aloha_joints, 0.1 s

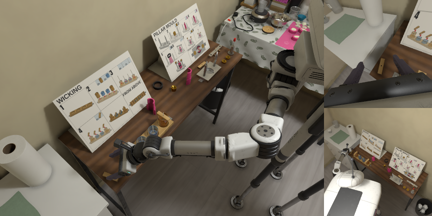R joints -82 98 105 75 93 30 -20, 824 498 118, 71 25 -66, 33 -94 0, 83. Torso joints 630. Base. Camera 528 782 961, 18 -58 -79, -96 -30 0
[-1.435, 1.715, 1.833, 1.313, 1.629, 0.526, -0.346, 0.76, 0.630, 0.000, 0.000, 0.000]

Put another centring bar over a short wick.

[-1.437, 1.582, 1.727, 1.195, 1.407, 0.573, 0.136, 0.76, 0.630, 0.000, 0.000, 0.000]
